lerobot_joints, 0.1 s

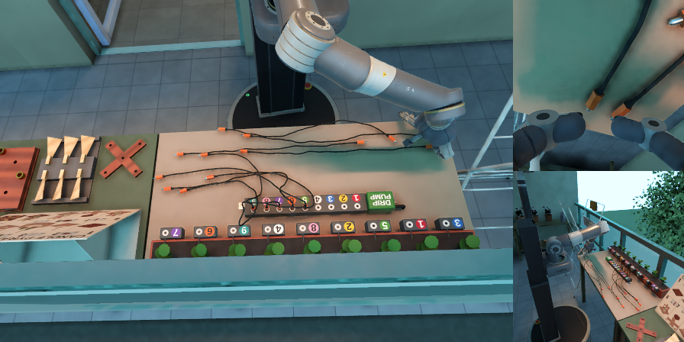R joints 10 74 63 99 131 -51 72, 500 397 39, -11 33 -94, -97 -26 2, 23, tips 0 -24 158, 30 125 157, 0 22 160, -30 122 159. Torso joints 741. Base. Camera 961 -172 1009, -42 0 -91, 13 99 -7
{"j1.pos": 10.4, "j2.pos": 73.7, "j3.pos": 62.7, "j4.pos": 98.9, "j5.pos": 130.5, "j6.pos": -51.3, "j7.pos": 71.7, "grip.pos": 15, "thumb_x.pos": 0.0, "thumb_y.pos": -24.2, "thumb_z.pos": 158.3, "index_x.pos": 30.3, "index_y.pos": 124.6, "index_z.pos": 156.8, "middle_x.pos": 0.0, "middle_y.pos": 21.8, "middle_z.pos": 159.6, "ring_x.pos": -30.3, "ring_y.pos": 122.2, "ring_z.pos": 159.2, "t1.pos": 740.6, "forward.pos": 0.0, "left.pos": 0.0, "turn_left.pos": 0.0}

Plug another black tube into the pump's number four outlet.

{"j1.pos": 8.1, "j2.pos": 71.9, "j3.pos": 60.3, "j4.pos": 99.1, "j5.pos": 128.3, "j6.pos": -47.2, "j7.pos": 78.3, "grip.pos": 15, "thumb_x.pos": 0.0, "thumb_y.pos": -24.1, "thumb_z.pos": 158.2, "index_x.pos": 30.3, "index_y.pos": 124.6, "index_z.pos": 156.7, "middle_x.pos": 0.0, "middle_y.pos": 21.7, "middle_z.pos": 159.7, "ring_x.pos": -30.3, "ring_y.pos": 125.4, "ring_z.pos": 156.1, "t1.pos": 740.6, "forward.pos": 0.0, "left.pos": 0.0, "turn_left.pos": 0.0}
